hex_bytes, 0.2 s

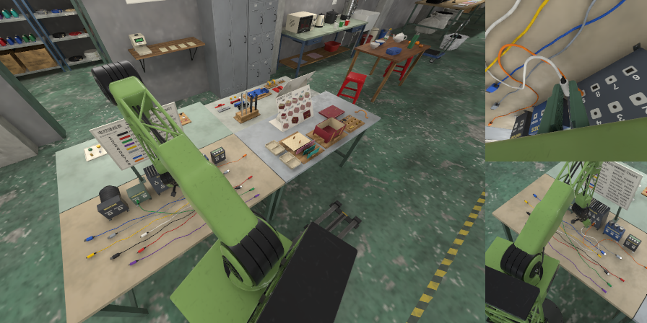R -388 980 648, -6 94 34, -98 0 -19, 12. Base. Camera 1062, 0 75 66, 100 0 0

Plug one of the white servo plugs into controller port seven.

8479B188172B80B5D6FFF800800800
